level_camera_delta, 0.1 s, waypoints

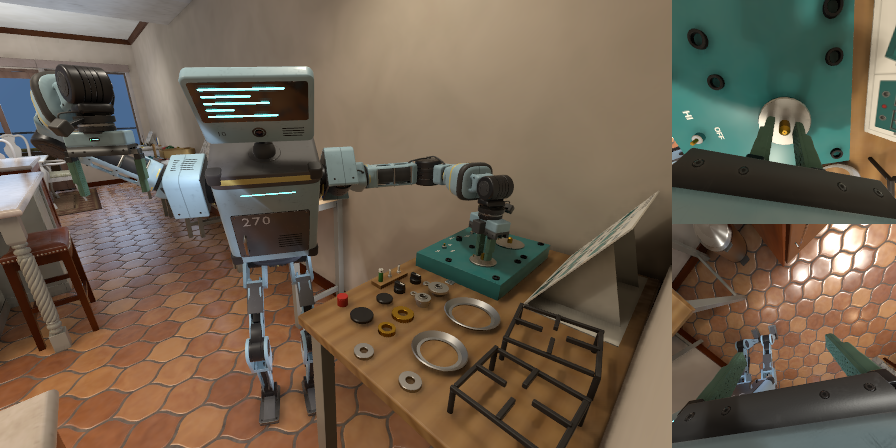R -493 147 649, 0 100 0, -98 0 -21, 110. L 441 419 823, 0 100 0, 26 0 -97, 26. Base. Camera 1343, -1 35 94, 100 2 0

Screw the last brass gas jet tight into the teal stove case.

R500500500 L500501500501442500500 B500500500
